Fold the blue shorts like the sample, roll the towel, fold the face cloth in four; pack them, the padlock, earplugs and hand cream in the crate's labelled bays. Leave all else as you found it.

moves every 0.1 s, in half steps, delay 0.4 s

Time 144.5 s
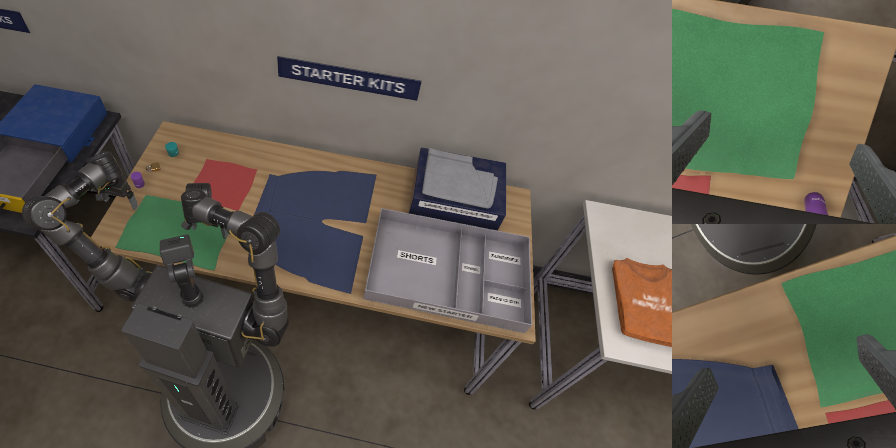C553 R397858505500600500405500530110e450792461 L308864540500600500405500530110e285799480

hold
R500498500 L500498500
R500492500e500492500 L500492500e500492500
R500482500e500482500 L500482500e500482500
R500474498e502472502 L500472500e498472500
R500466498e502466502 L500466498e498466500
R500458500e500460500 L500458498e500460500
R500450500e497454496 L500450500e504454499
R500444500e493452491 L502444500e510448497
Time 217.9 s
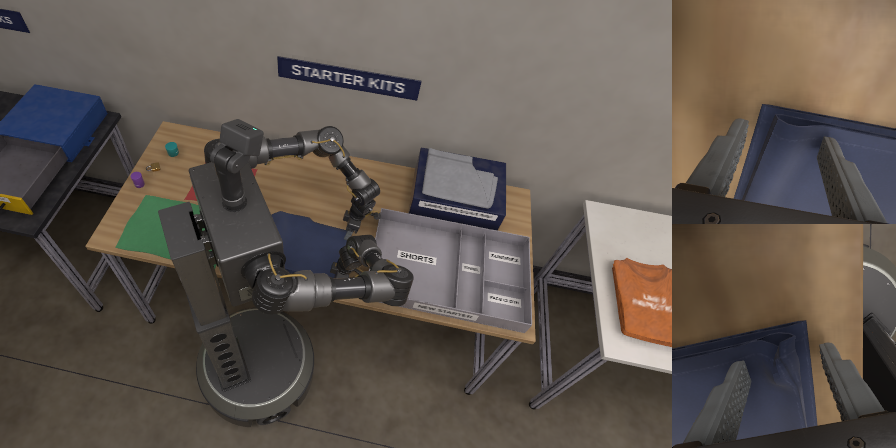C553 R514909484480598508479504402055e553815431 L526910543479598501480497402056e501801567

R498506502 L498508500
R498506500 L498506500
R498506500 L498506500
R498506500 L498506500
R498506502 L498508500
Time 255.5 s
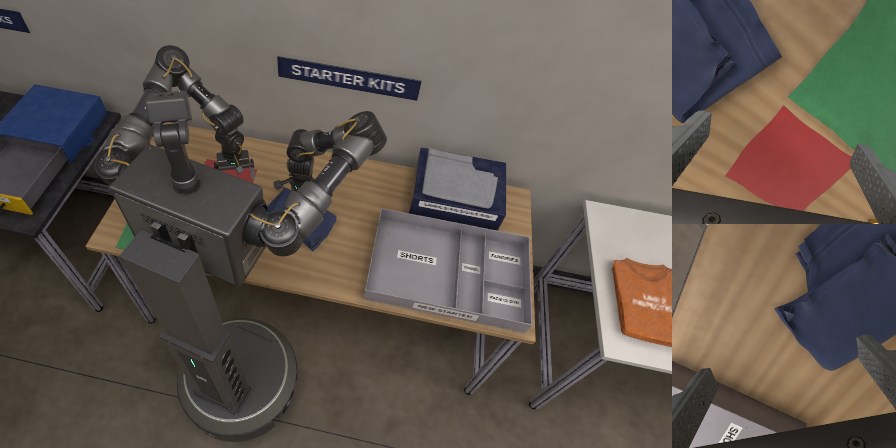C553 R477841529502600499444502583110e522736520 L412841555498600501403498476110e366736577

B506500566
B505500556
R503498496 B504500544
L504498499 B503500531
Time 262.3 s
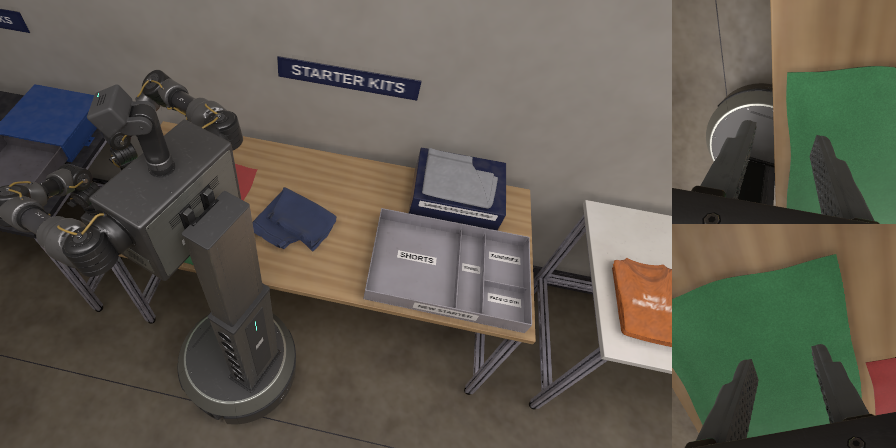C553 R315880568501600499537500593044e355777597 L297880521501600500531500595044e276782472

R482536514502564500500 L499536524500422502500
R482534512502564500500 L499536522500422500500
R482534512502566500500 L501534522500422500500
R485530510500566500500 L500530518500422500500
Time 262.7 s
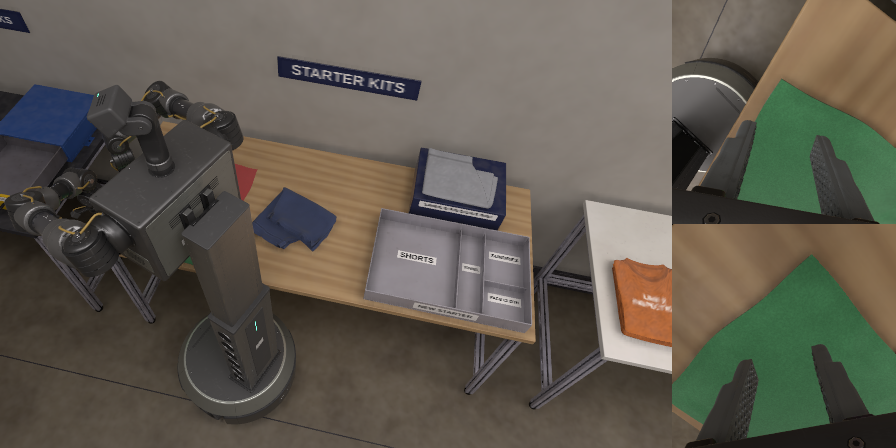C553 R311888571500600499571501570044e355784595 L296888525501600500482500598044e280790474

R487528510500566500500 L500528518500422500500
R488524511502564500500 L498526514500422502500
R489522507502560500500 L500522514500428502500
R494512503500538500500 L501512508500454500500
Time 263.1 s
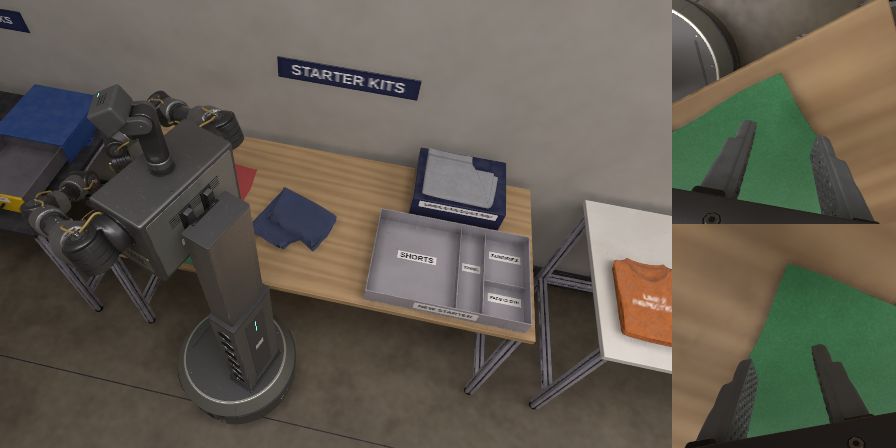C553 R307896573500600500597500525044e355793589 L296896531500600500428500569044e289800478

R498504502500516500500
hold
hold
hold
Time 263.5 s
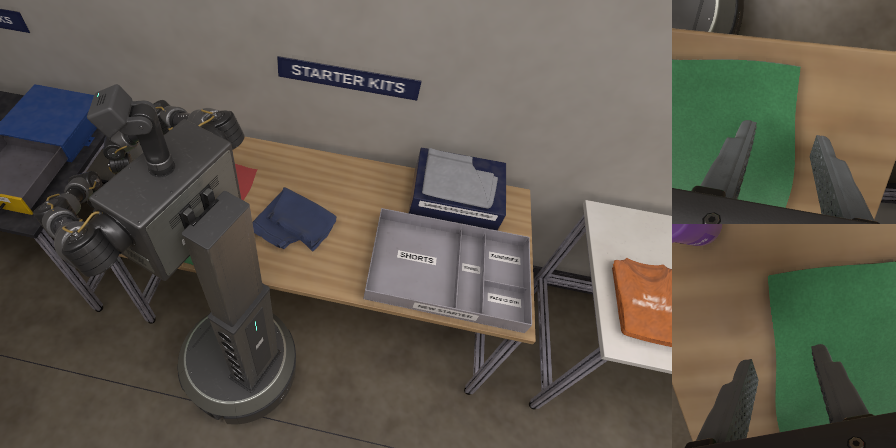C553 R305901575500600500598500482044e354798585 L296901534500600500403500524044e294805480

L500500500500500500500
R500500502
hold
hold
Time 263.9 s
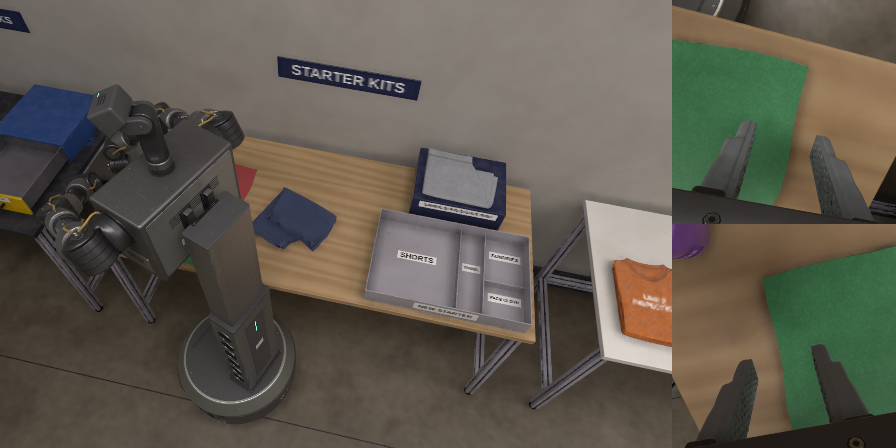C553 R305901575500600500598500479044e354798585 L296901534500600500402500521044e294805480

hold
R500518498500500500490 L500516498500500498490
R503536496498500498500 L498534498
R506546497499500496500 L498544498499500496500
R504538499501500496500 L498540500499500496500
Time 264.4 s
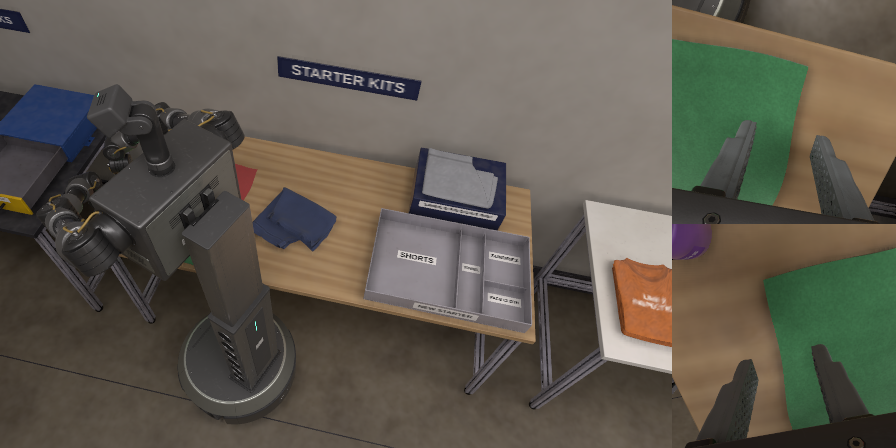C553 R305901576500600500598500479044e354798585 L296901534500600500402500521044e294805480

R502526498500500498500 L500526500
hold
R500500500
hold
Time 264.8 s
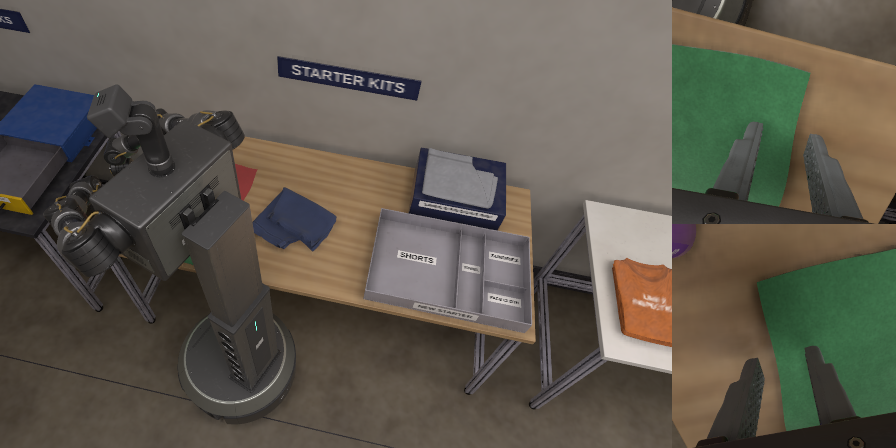C553 R305909575503600499598497479034e352803579 L296909534503600499402503521034e300807483

hold
hold
hold
hold
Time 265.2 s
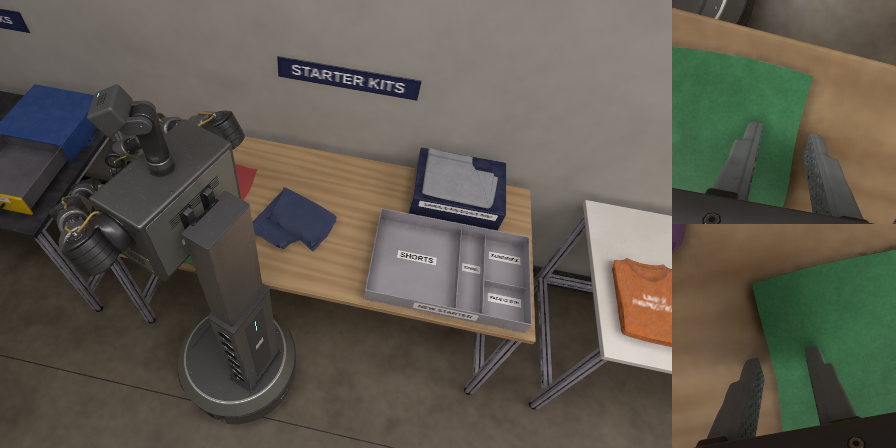C553 R305910575503600499598497479034e352804577 L296910533503600499402503521034e302808483

hold
L500502500
hold
L500500500
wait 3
L500502500
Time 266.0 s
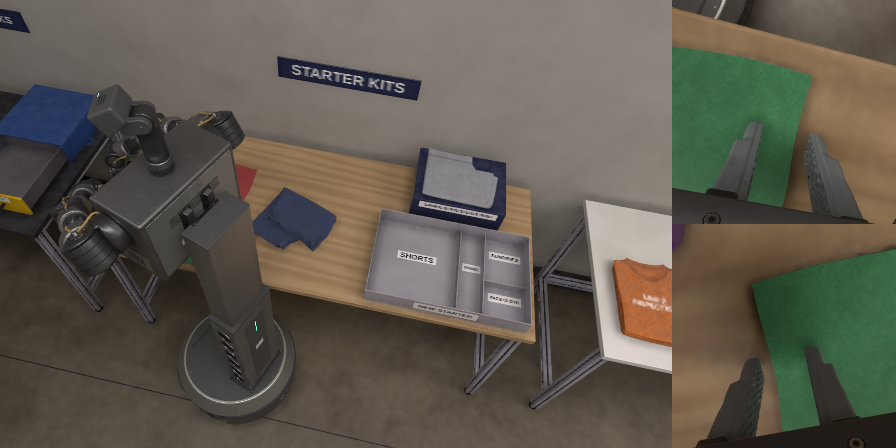C553 R305910575503600499598497479034e352804577 L296910534503600499402503521034e302808484

R500502500 L500504500
R500506500 L502506500
R500506498 L500506498
R502506498 L500506498
R502506500 L500504498
R500506500 L502504500
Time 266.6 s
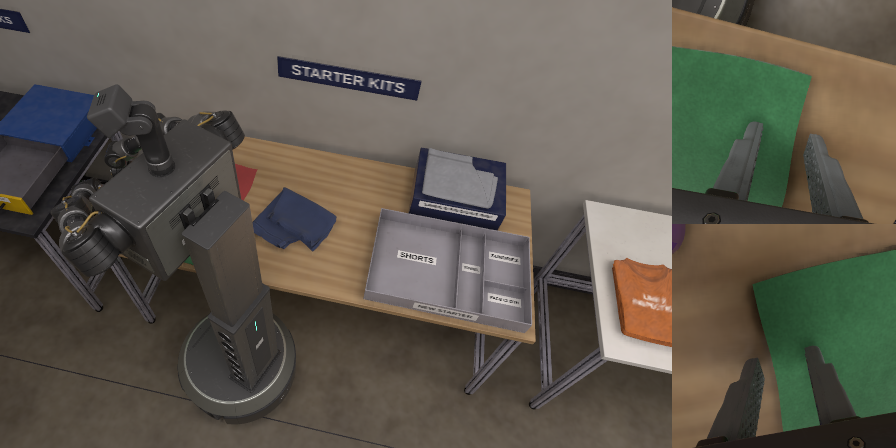C553 R305911575503600499598497479034e352804577 L296911534503600499402503521034e303808484

R500506500 L500506500
R500506500 L500506500
R500506500 L500506500
R500504500 L500506500
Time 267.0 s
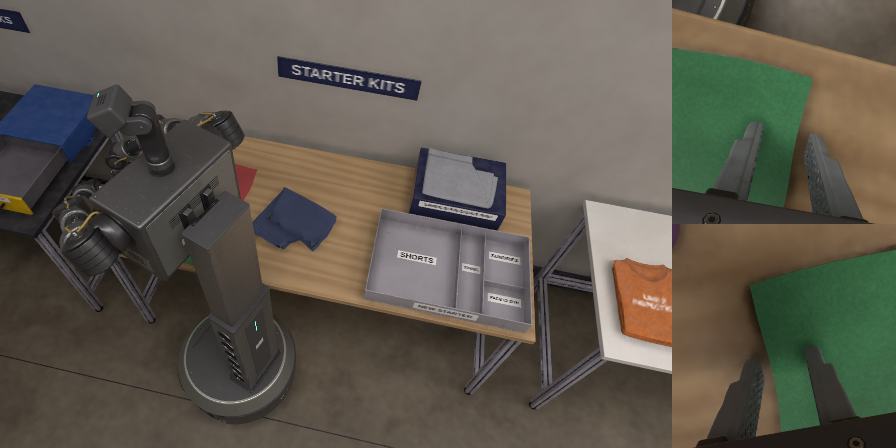C553 R306912575503600499598497479034e352805576 L296912534503600499402503521034e304809484

R500506500 L500506500
L500506500
hold
hold
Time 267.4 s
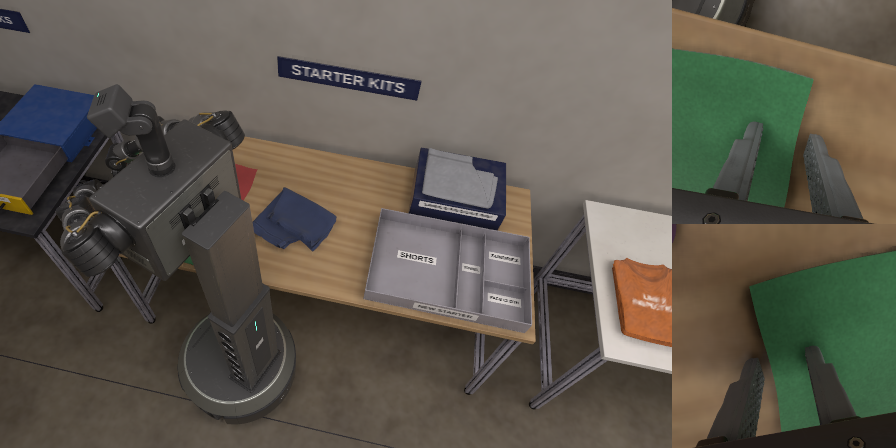C553 R306913575503600499598497479034e352806575 L296913534503600499402503521034e305809485

R502506498500500500494 L502504498500500500494
R504504499500500500489 L506504499500500500488
R506504499 L506506499
R508506499500500500485 L506504499500500500489
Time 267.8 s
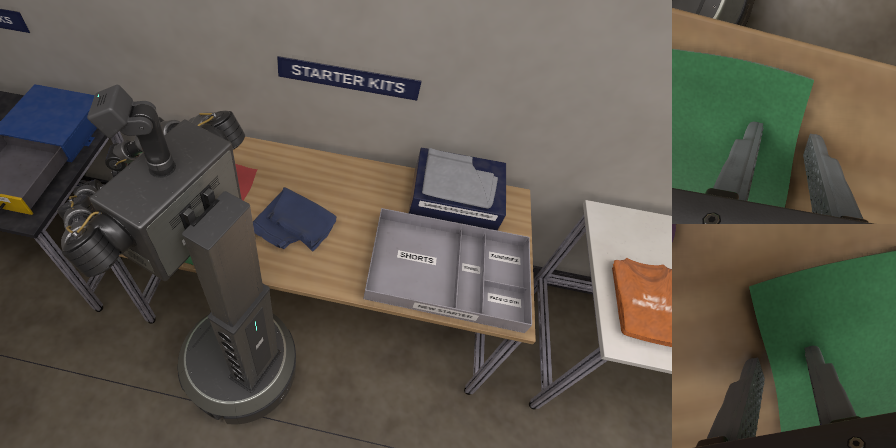C553 R306913575503600500598497479034e351806574 L296913534503600499402503521034e306809486

R506506499 L504506499
R504506499500500500494 L504506499500500502494
R506506499 L506506499
R506506499498500502495 L504506499500500500495
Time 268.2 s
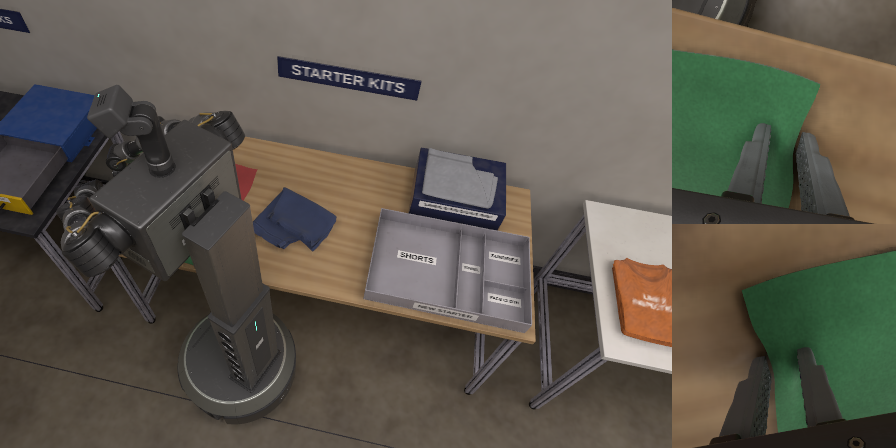C553 R307913575503600500598497479017e352806575 L297913533504600499402504521017e305809485

R508506499498500500495 L506506497500500498495
R506506501 L504506499
R506506501 L504506499
hold
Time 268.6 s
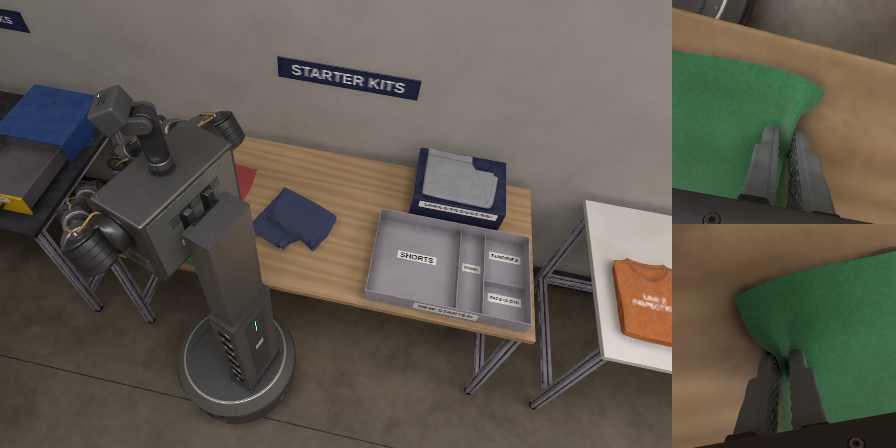C553 R308913574503600500598497480005e353806578 L298913533503600499402503521005e304810484

R504506501500500500490 L504506499500498500490
R504506501
L502506498500500500500
hold
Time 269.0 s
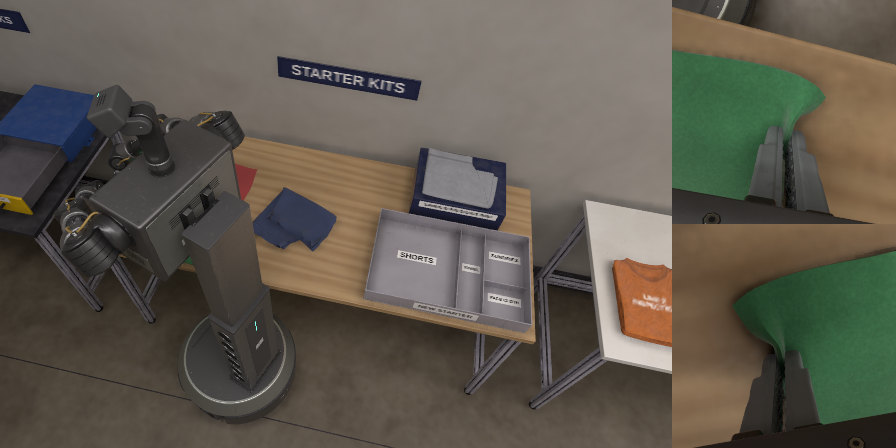C553 R308913574503600499598497480004e354806578 L298913533503600499402503521005e304810484

hold
R508494501502500512500 L506492497502500512500
R514478502506500527500 L511478495504500527500
R516468502507500535500 L513468496507498535500
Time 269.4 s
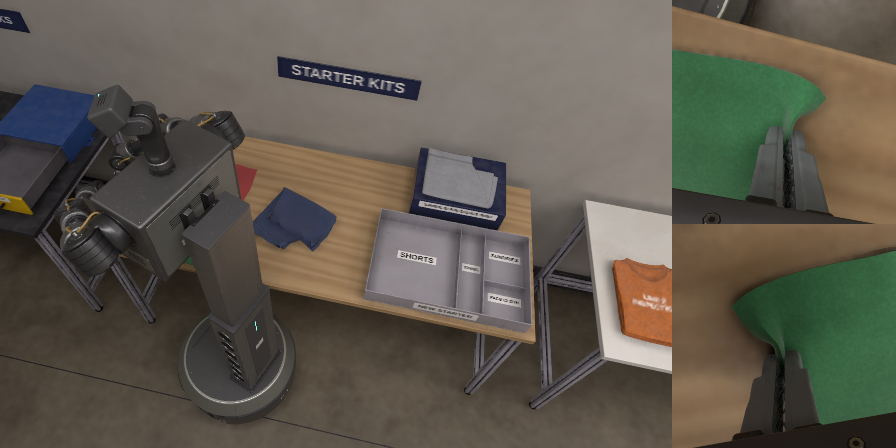C553 R308913574503600499598497480004e354806579 L299913533503600500402503521004e303810483

R516464500507500537500 L515464494507498535500
R518468498507502537500 L515468492507500537500
R519472496507502537500 L515474492507500537500
R518478498507500537500 L517480494507500535500
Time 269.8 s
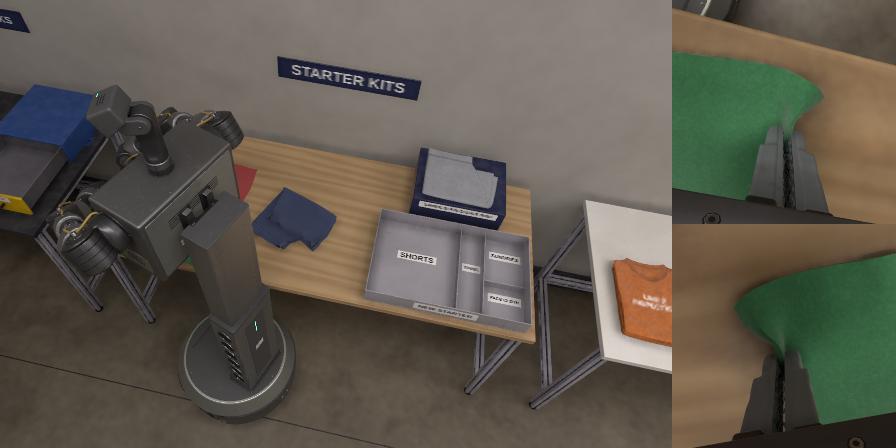C553 R310909574489599503597512480004e365805591 L300909533488599502403488520004e298811478

R520480499509500538500 L519482494505500535500
R522484499509500538500 L521486495505500537500
R525486497507500537500 L523488493507500537500
R527488497507500537500e563516514 L523488493507500537500
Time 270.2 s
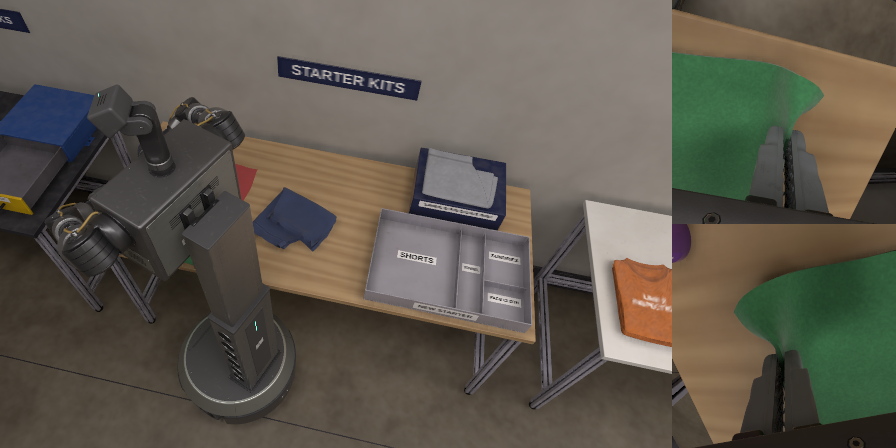C553 R313904573464593507591536481004e380805603 L304903531464593508409463519004e299812477

R524488499507502535500 L521490493507500535500e565536511
R516492502507502523500 L515494496505498523500e548528504
R508496503 Le522514499
hold
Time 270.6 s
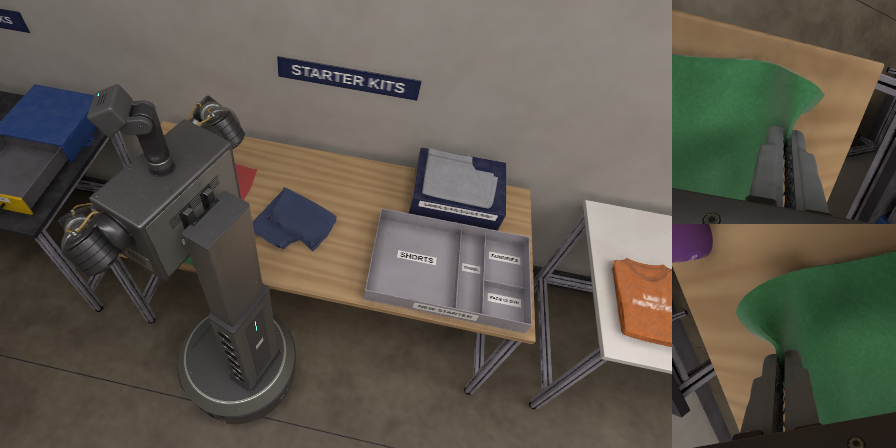C553 R318901572443581511580558483004e394808607 L308901530443581512421441517004e309817481

hold
hold
hold
hold
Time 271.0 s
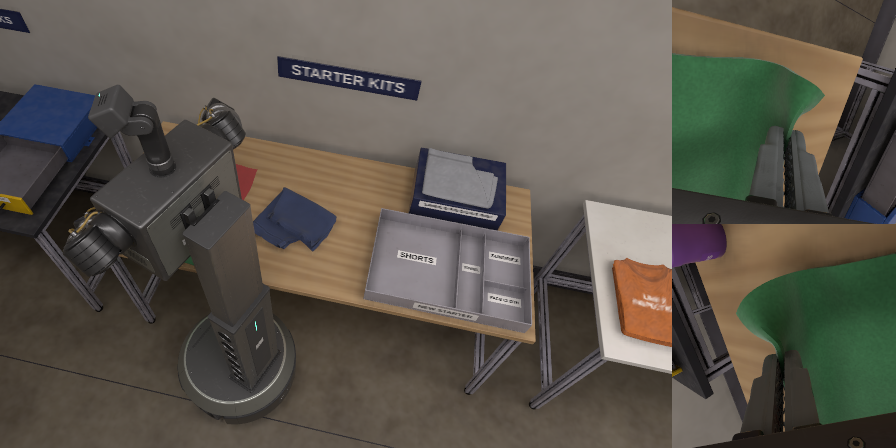C553 R320900572435575513574566485004e398809607 L310900530435574514427433515004e315821481

Le499516480
L498502498498500500500e495530463
Le494536453
Le492534455
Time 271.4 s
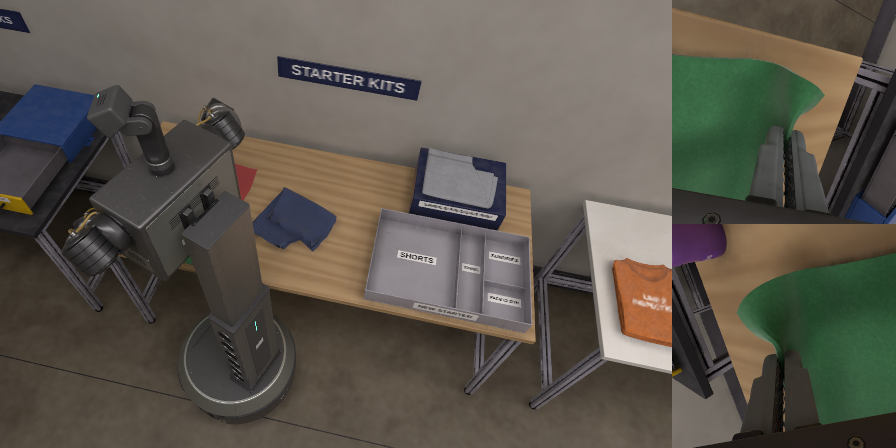C553 R320900572435575513574566485004e398810607 L310900530435574514427433515004e315821481

Le490528456
Le487522460
Le487518464
L496500497e486516466
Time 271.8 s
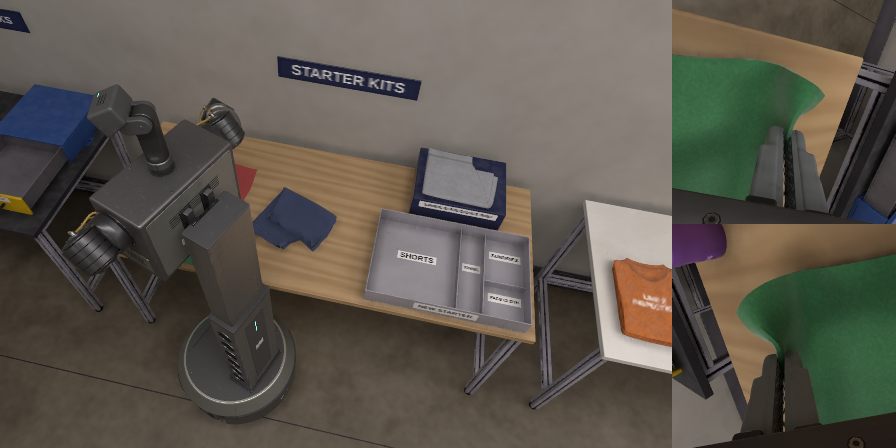C553 R320900572435575513574566485004e398809607 L310900530435575513427434515004e314825476

Le486512470
Le487510474
L500502498e491506479
R504502503501502506500 L503506496501500504500e495504491
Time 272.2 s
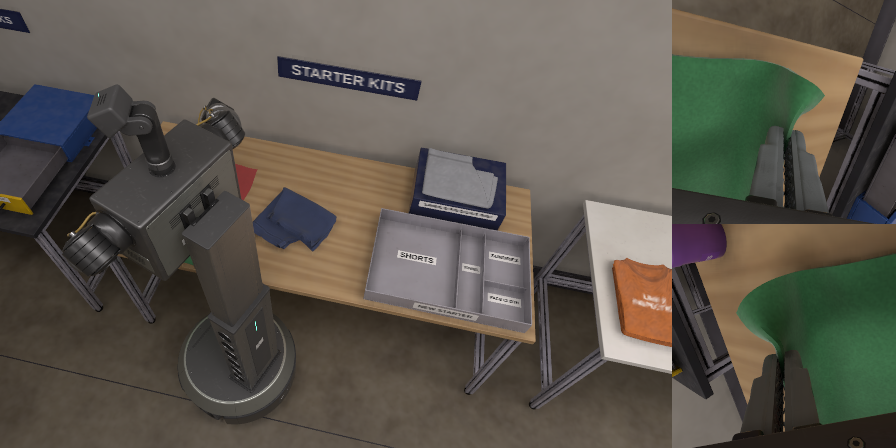C553 R320900572435575513574566485004e398809607 L310900530435575513427434515004e313830468

R508504501503502510500 L504508497501500508500e501498504
R510510501503500510500 L506510497501500510500
R510510503503500510500 L506512497501500510500
R508514501503502510500 L506518497501500508500
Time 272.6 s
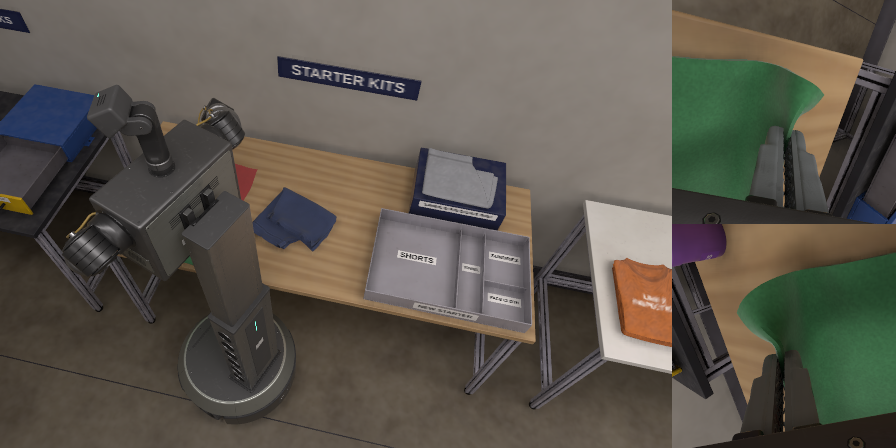C553 R320900572435575513573566485004e398809607 L311900530435575513427434515004e311832463

R508518501503502508500 L504520499501500508500
R506522501503500506500 L504522499
R506524503503500506500 L502522498501500506500
R504516503 L500516498
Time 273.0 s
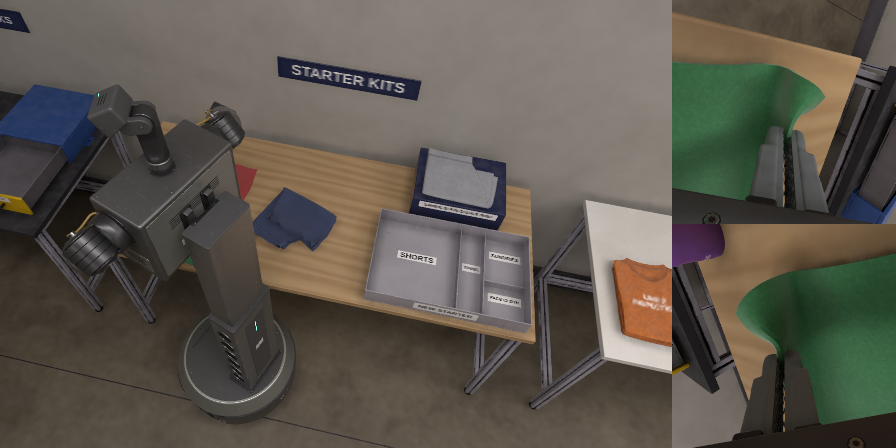C553 R322902572430570514569571485004e400812605 L312902530430570515431429515004e312832464

hold
hold
hold
hold
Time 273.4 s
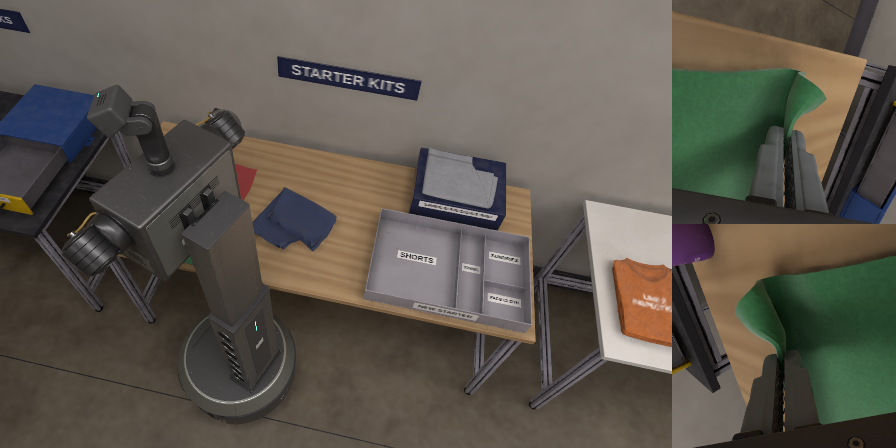C553 R323907572427567515565574486004e401817602 L313907529427567515435425514004e315831468

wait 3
R510500499 L508502499
R519502496502502500514 L516504498500498498514
R523500497503502496500 L521502497499498496500
R519496496501500494528 L517496496497500492530
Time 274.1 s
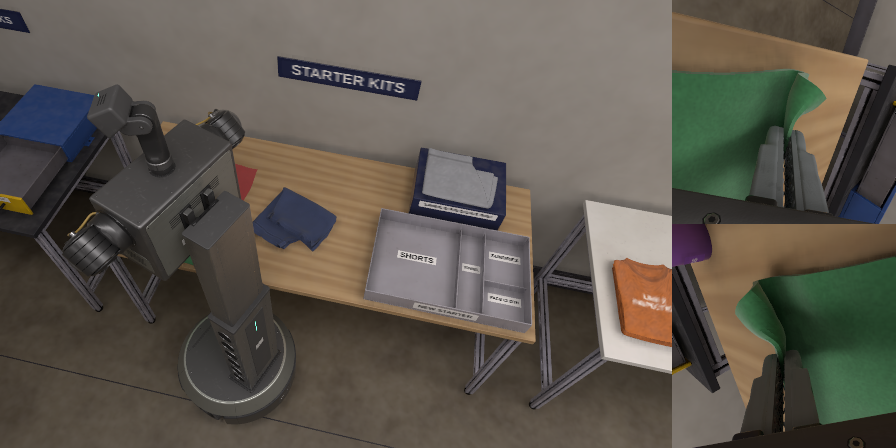C553 R323907572427567515565574486004e401818602 L313907529427567515435426514004e315831468

R513494496497500490500 L514494498497500490500
R508494497496500485516 L508494499498500486522
R502490498495500479500 L504492499495500477500
R500488498494500471512e473458525 L500488500494500471512
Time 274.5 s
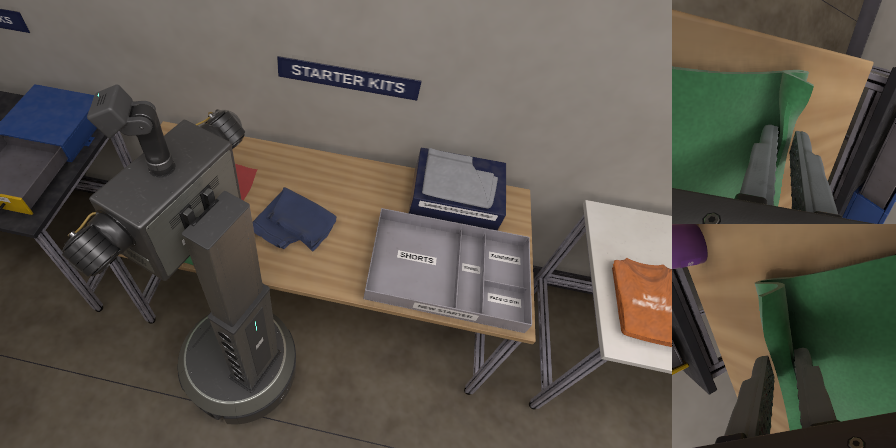C553 R327907571429568516567573486032e403817602 L317907529429569514432428514026e317832467

R496486499493500465500 L496486501493500465500
R492486501491500460510 L492486501493500463510
R488486502491500460500 L488488502493500463500
R485486506491500458510 L486488502493500463510
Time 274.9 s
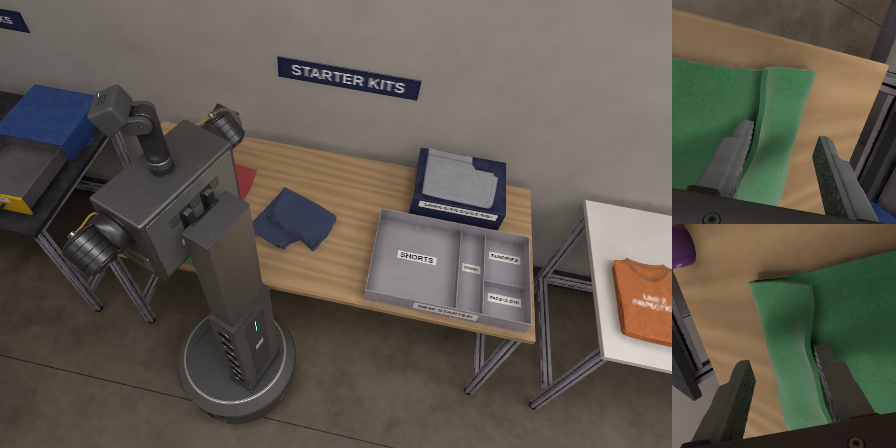C553 R328905570439578513576562484060e401812606 L318905529440579512422439516060e315835461

R487488506491500458500 L483490504491500462500
R489490505493500461500 L486492502493500465500
R494494501496500473500 L492496501495500477500e521498521
Le492486527
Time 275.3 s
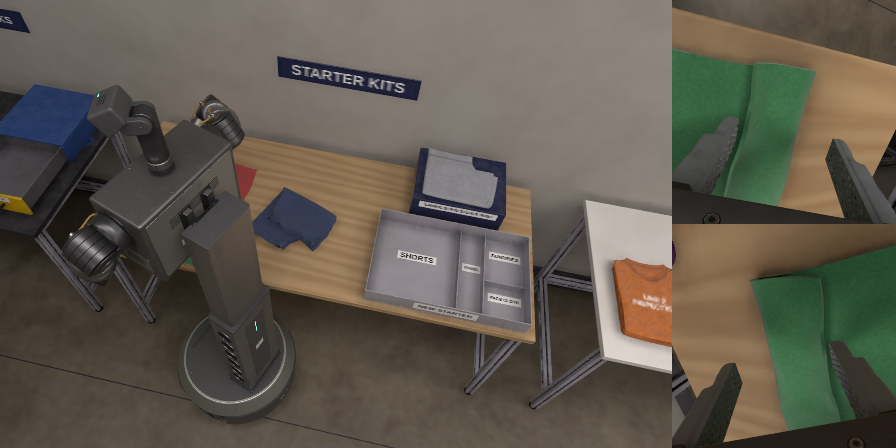C553 R326903571458590509588543482077e394806608 L317903529460591508411460519077e318839455

Le474478529
L502498502e470476528
Le466474528
L500498502e462470529
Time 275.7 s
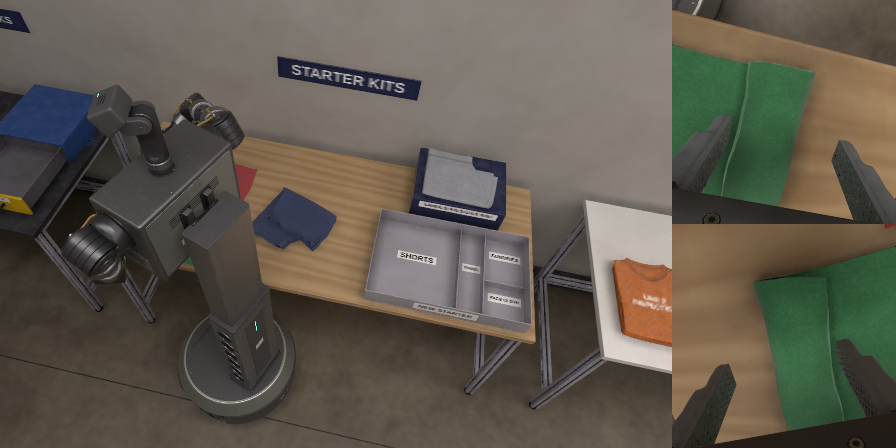C553 R324901571479598505596522480080e380802604 L314902529480598504404480521080e325841458

Le458466529
Le456464526
R500500500 Le454462526
Le448454529
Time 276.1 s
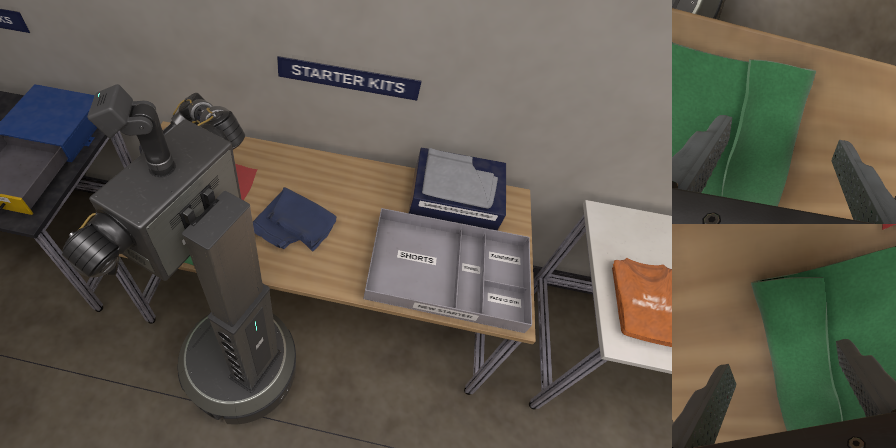C553 R324901571479598505596522480080e380802604 L315901530479598504404479521080e320837462

Le432434541
Le416416551
Le429418547
Le451434538
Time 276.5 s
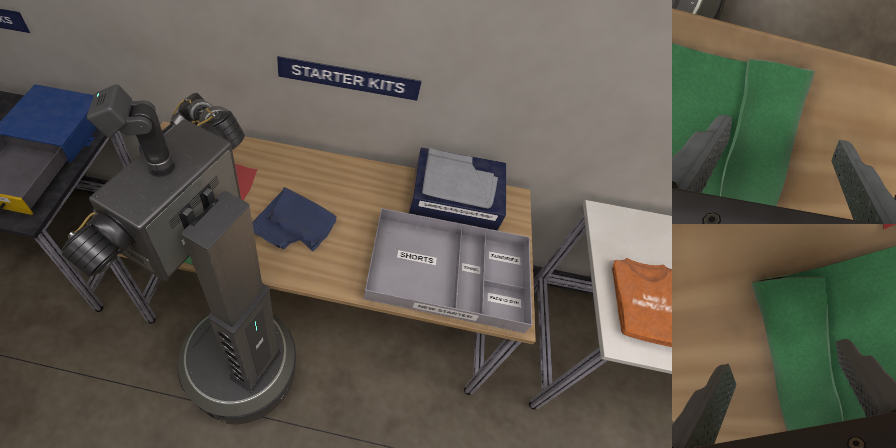C553 R324901571479598505596521480080e380802604 L314901530480598504404479520080e315833465

Le461436537
L504500499500500498500e469438538
R498500498499500496504 L500498500501500496504e459416549
R492500503496500485500 L486498500496500485500e462430531
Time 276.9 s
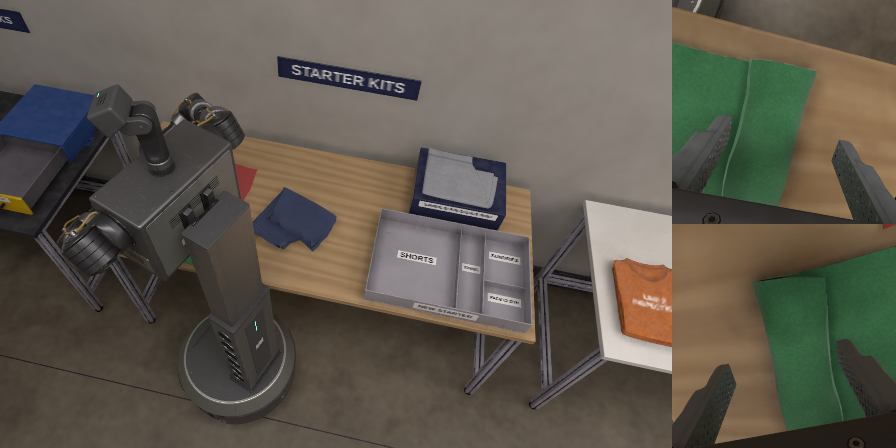C553 R324901572479598505596521480080e380802604 L314901530479598504404479520080e303820473

R487502504495500475500 L488500502494500473500e474470501
R488498502496500471500 L486498502494500471500
R490498499495500475500 L490500499495500475500
R496498497498500486500 L496498499498500486500
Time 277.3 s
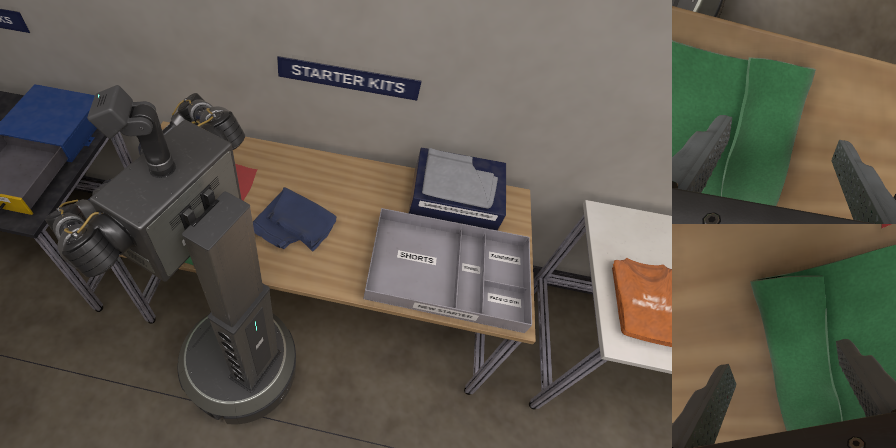C553 R324901572483598504596517480084e377802603 L314901530483599503404483520083e297809479

R502498500
hold
R502500502 L502500502
hold
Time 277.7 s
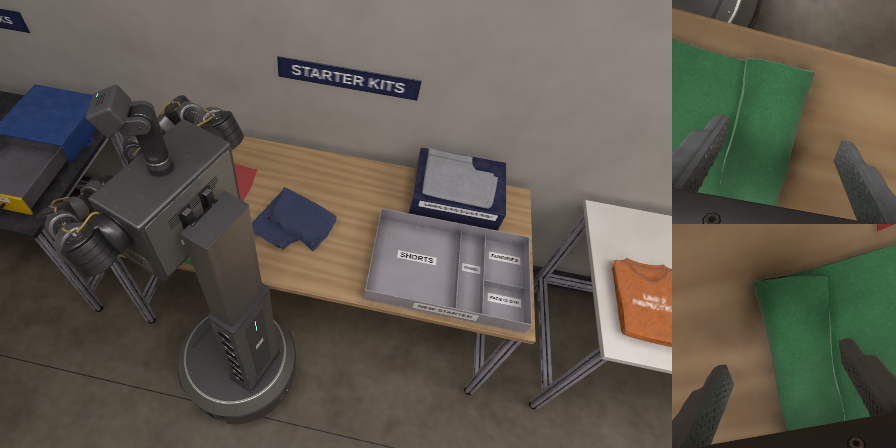C553 R322901572499600501598502480084e369800598 L312901530499600500402499520084e295807478

hold
R498500498 L498500498
R498500498 L498500498
hold
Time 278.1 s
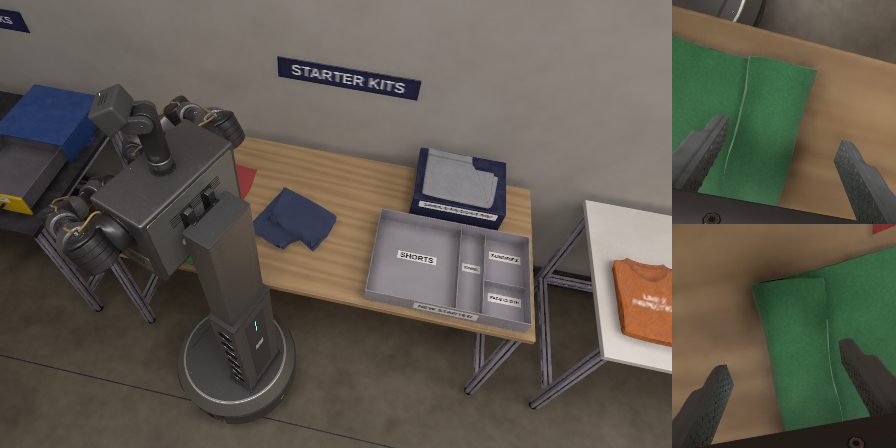C553 R322901572499600501598501480084e368800597 L312901530500600500402500521084e294806478

hold
R500508498498502498460 L500508500500500498460
R500516498497502496460 L498516500499500496460
R500520498497500494460 L498520500499500494460
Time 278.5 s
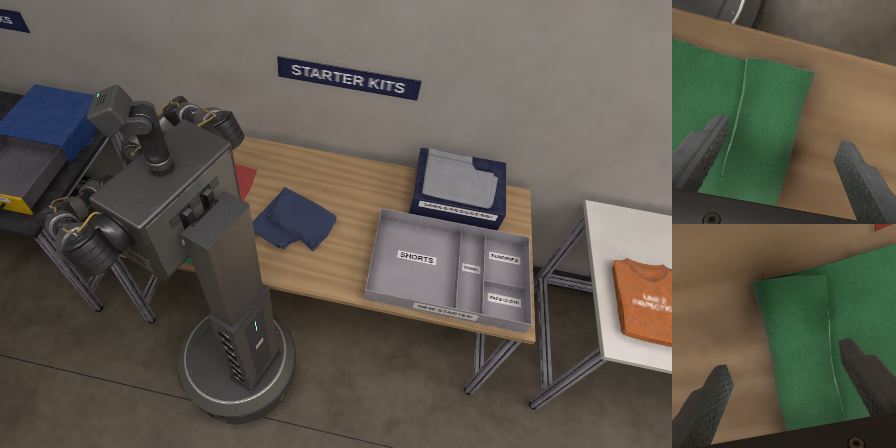C553 R322901572499600501598501480084e367800597 L312901530500600500402500521084e294807478

R500520502499500496460 L500518502499500496460
R500520500499500496472 L500520502501500496500
R500520500499500496500 L502520502501500496500
R500518498499500494500 L500520500499500496500
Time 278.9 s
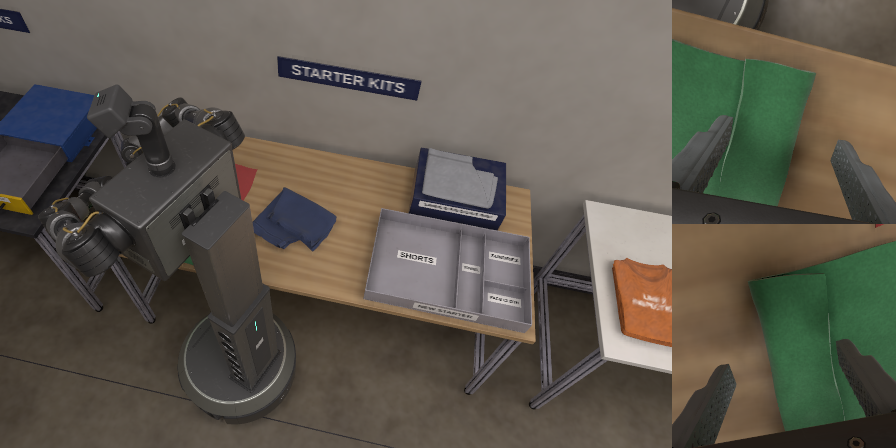C553 R322904571502600500598498479066e366802595 L311904530502600499402503521064e295807478

R500518498499500494500 L500518500499500494500
R500516500499500496500 L498516500
R502516502499500496500 L500516500501500496500
R500510500
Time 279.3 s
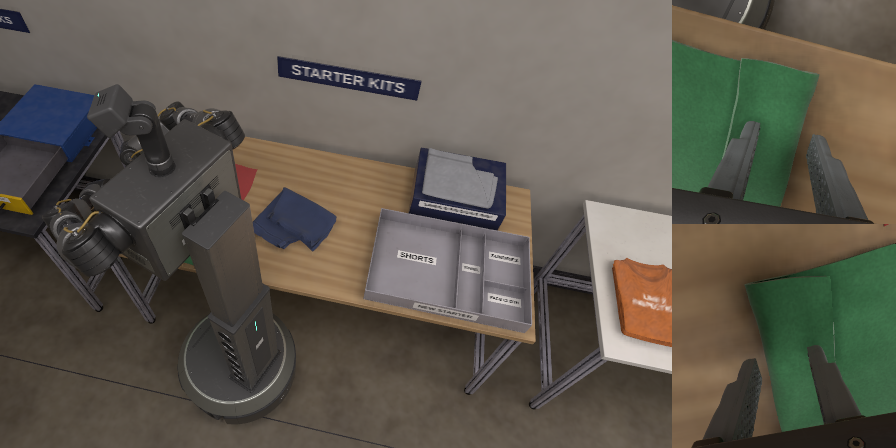C553 R322907572505600499598495479038e365803592 L312907530505600499402505521038e297809479

hold
hold
hold
hold
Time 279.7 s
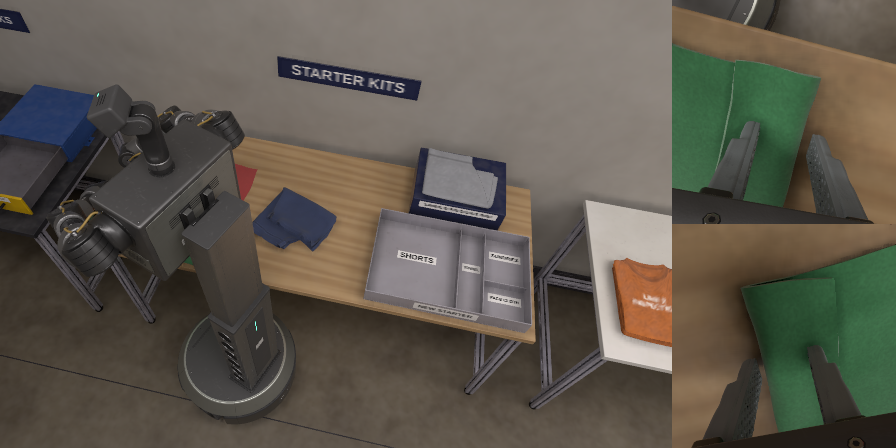C553 R322911572509600497597491479038e362806588 L312911530508600498403509521038e300810480

hold
R502500502 L502500500
R504500503
hold
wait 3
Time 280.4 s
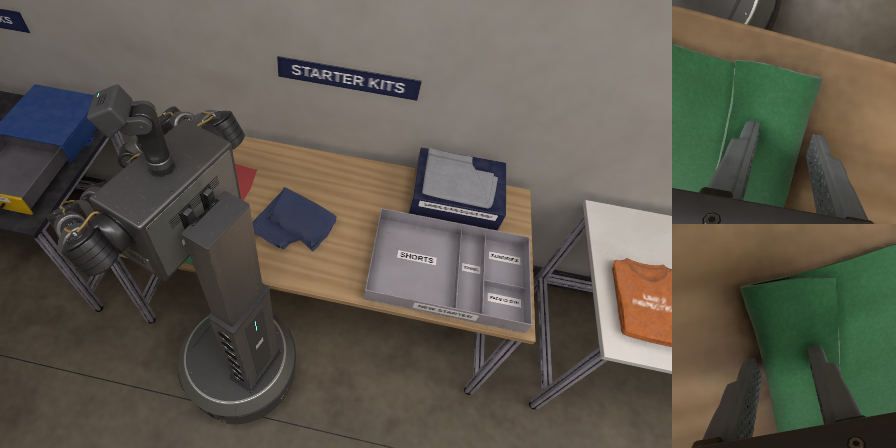C553 R322911572509600498597491479038e362806588 L312911530508600498403508521038e300810480

R500502500 L500502500
R500504500 L500504500
R500504498 L500504500
R500504498 L500504500
R500504500
R502504500 L500504500
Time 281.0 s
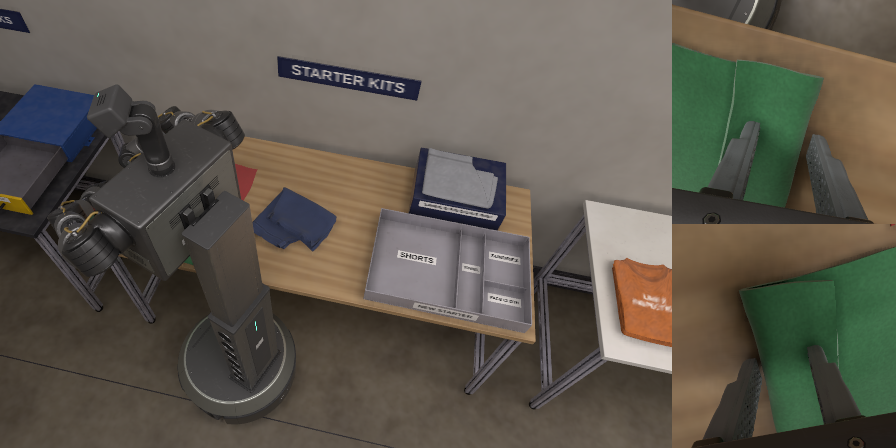C553 R322911572509600498597491479038e362806588 L312911531508600498403508521038e300811480

R500504500 L500504500
R500504500
L500504500
hold
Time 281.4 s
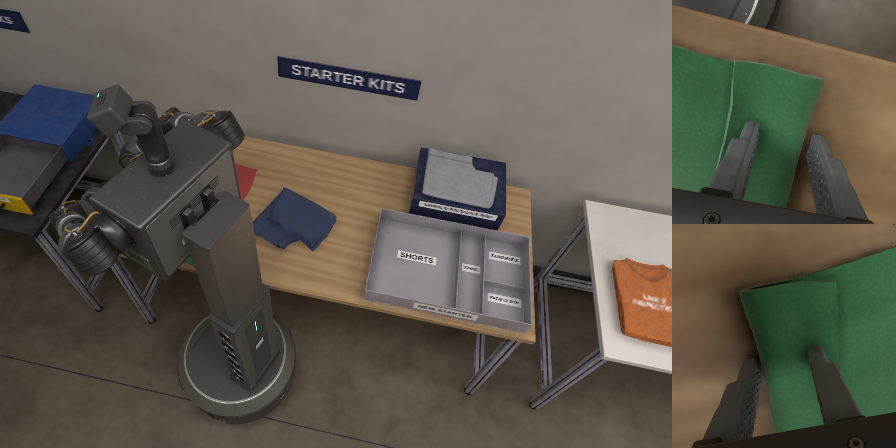C553 R322912572509600498597491479038e362806588 L312912531508600498403509521038e301811480

R500504500 L500502500
hold
hold
hold
